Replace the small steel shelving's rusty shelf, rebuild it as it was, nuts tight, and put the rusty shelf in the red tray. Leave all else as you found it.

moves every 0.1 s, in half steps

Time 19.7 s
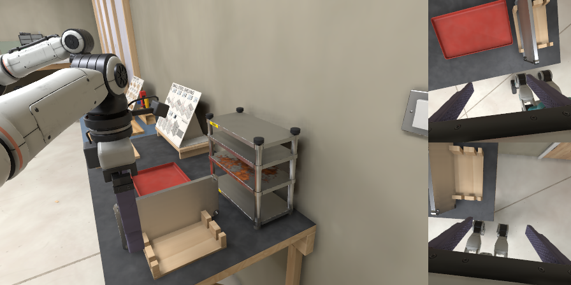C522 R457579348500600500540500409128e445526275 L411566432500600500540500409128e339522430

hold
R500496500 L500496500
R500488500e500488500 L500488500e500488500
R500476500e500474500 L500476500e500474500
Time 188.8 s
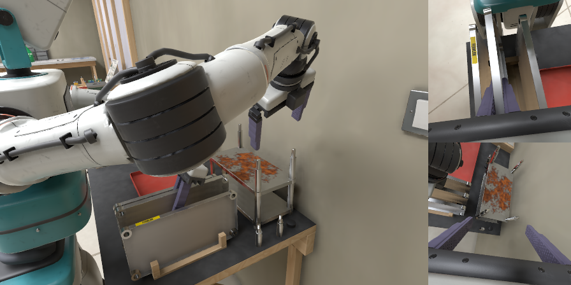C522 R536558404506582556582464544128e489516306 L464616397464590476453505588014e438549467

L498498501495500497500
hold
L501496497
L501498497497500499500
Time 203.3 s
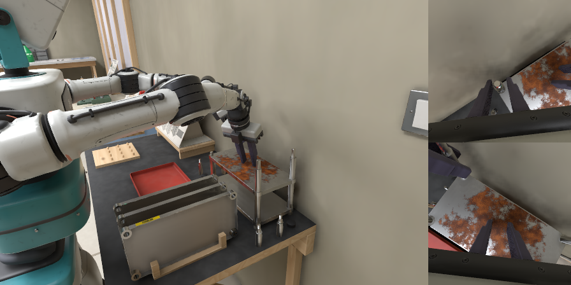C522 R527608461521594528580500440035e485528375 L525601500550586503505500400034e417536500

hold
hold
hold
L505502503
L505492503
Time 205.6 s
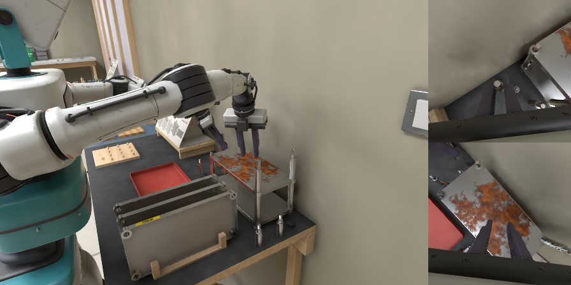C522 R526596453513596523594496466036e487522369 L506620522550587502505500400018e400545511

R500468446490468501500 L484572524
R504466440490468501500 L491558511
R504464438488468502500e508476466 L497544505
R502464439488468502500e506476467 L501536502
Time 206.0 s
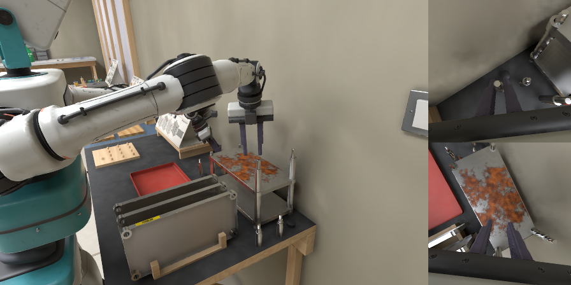C522 R527588440507598518599495490036e490517360 L504634525550587502505500400018e400552509

R502466439488468502500e504478467 L500524500
R504466440488468502500 L500512500500498500516
R503468442488468502500 L500506500
R503472449490468501500
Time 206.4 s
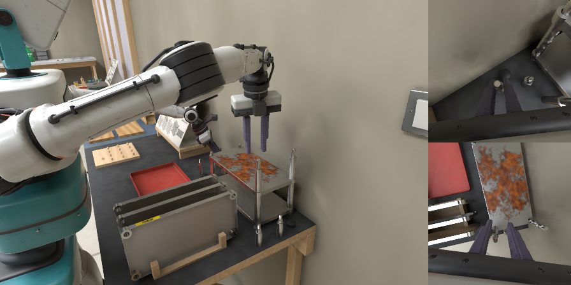C522 R527581427503599511599496516036e491513353 L504637525550586503506500400018e401554508

R503480455490468501500
R503488461488470502500 L500502500
R500500473488470502500
R499510484490470501500
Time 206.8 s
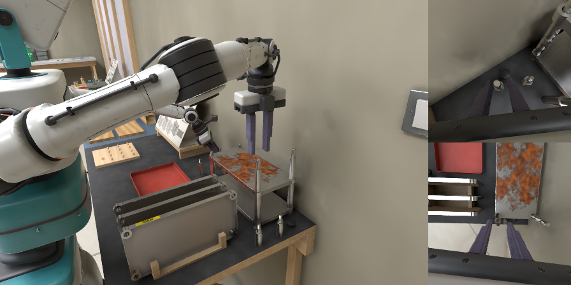C522 R528578418500600503592499539036e491512350 L504638525550587503506500400034e401554508

R500510492494482500500
hold
hold
R500500500500500500500
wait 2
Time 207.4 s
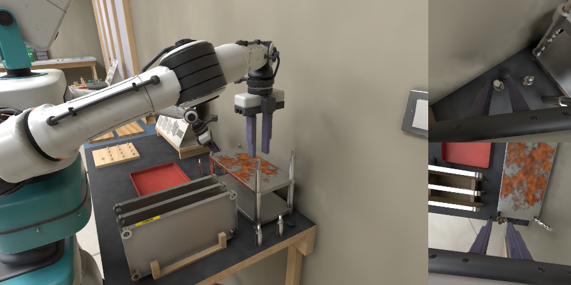C522 R528579417500600500588500547036e491513351 L504638525550587503506500400034e401554508

hold
L497498499
hold
L497498499
hold
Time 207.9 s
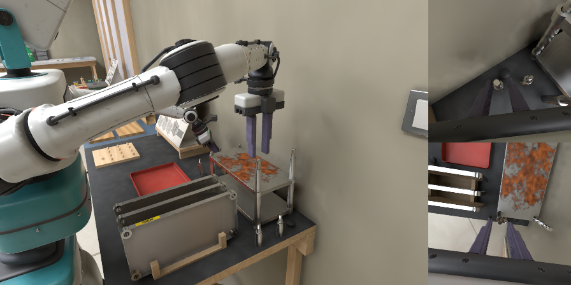C522 R528579417500600500588500547036e491513351 L504637525550587503506500400034e400554509

hold
hold
L500478500e497482505
L500454500e493470511
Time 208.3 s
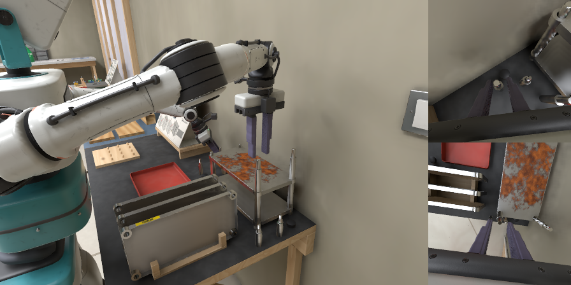C522 R528579417500600500588500547036e491513351 L504634525550586503506500400034e400553509

L498432501e488464514
L500424500e487464512
L501430502e490468509
L503444495e495474506
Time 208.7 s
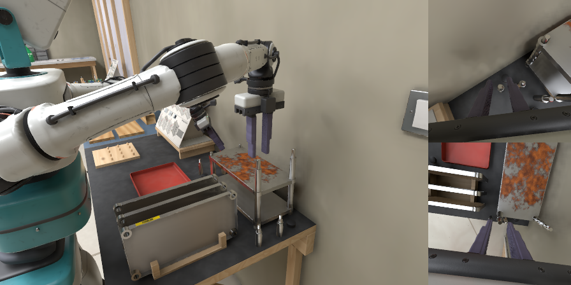C522 R527579417500600500588500547036e491513351 L504618525550587503506500400034e397545512

L509444474496502501500e501472502
L518440450495502504500
L525448427497500505500
L531462413500500506500
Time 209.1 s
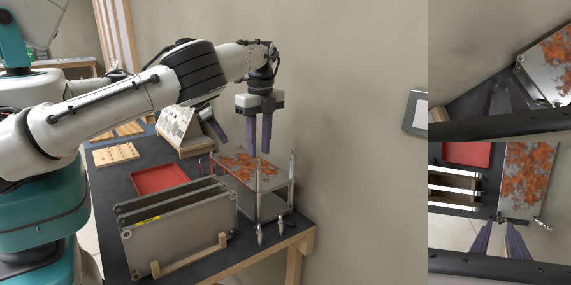C522 R527579417500600500588500547036e491513351 L508607512548588501505498400034e400539511

L534474406500500508500
Re500502500 L535478405502500508503e555476468
L535484405502500508500e557474461
Re499496503 L535488403502500508500
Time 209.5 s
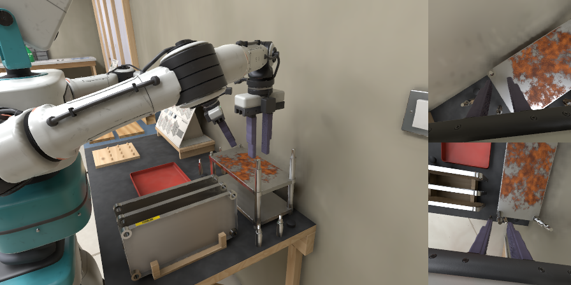C522 R527579417500600500588500547036e491513351 L515602491542591503506500400037e412534504

L537492403503500510500
L537492405502500508500
L537494403500500508500
L538494407498500507500
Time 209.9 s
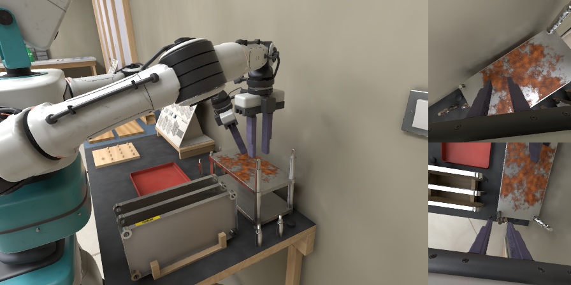C522 R528579417500600500588500547036e491512351 L524601470536593504506502400037e426532491

L531496419497500505500
L524498436497500503500
L512498465
hold
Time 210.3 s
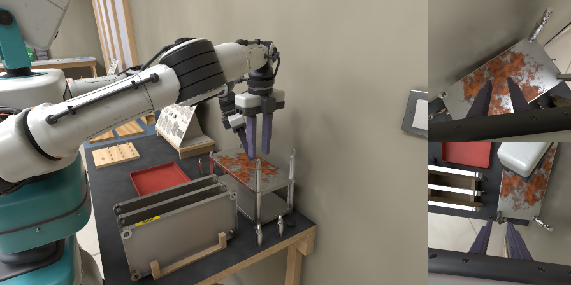C522 R528579417500600500588500547036e491512351 L528600458534594502506500400037e433533480

hold
L501500502
hold
hold
R503510501 L500512500
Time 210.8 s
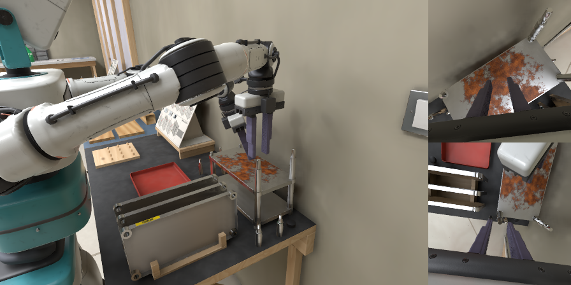C522 R528579417500600500588500547036e491512351 L528600458534594502506500400037e433532480

R503522503 L500526500
R501544502 L502534499
R500564500 L502532499
R500572500e506524500 L502528499e503508495
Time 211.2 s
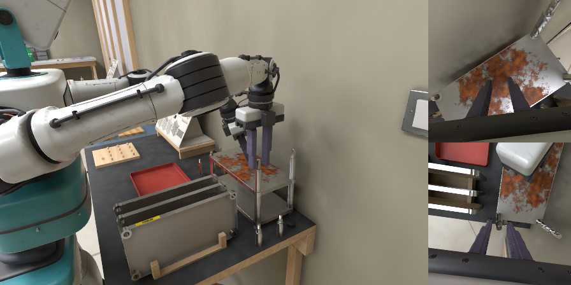C522 R528590417500600500588500547036e492517351 L528607458534594502506500400037e433536479

R500570500e505524503 L503524501
R500558500 L503520501
R500546500 L503528501
R503528501 L503530501
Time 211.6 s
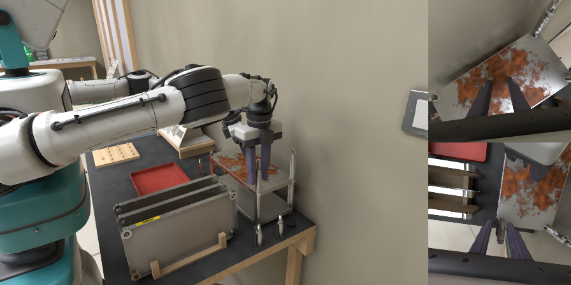C522 R527602417500600500588500547036e493522352 L528608458535594502506500400037e434537479

hold
hold
R504502501498500501464
hold
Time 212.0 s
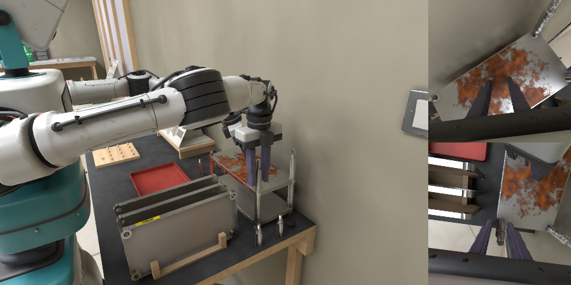C522 R527602417500600500588500547036e494523352 L528608458535594502506500400037e434537479

hold
hold
hold
hold
